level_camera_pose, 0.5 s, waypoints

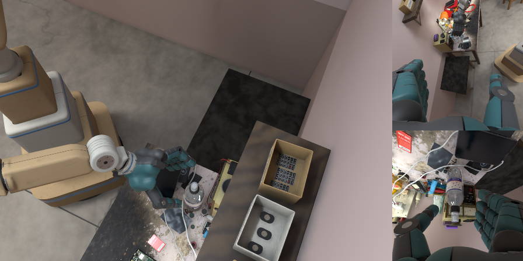R -53 991 297, 67 74 -6, 9 0 100, 94, tips 0 -61 180, 43 58 183, 14 58 183, -14 58 183, -43 58 183. L -69 620 892, 14 73 -67, -88 40 26, 156, tips 0 97 180, 43 -93 183, 14 -93 183, -14 -93 183, -43 -93 183. Camera 1188, 1 90 43, 100 -1 0
R487748324567574494509500600094t500500500i500500500m500500500r500500500l500500500 L483655473514573433412540526156t500500500i500500500m500500500r500500500l500500500

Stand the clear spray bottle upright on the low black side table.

R493756323567574494509500600095t500499500
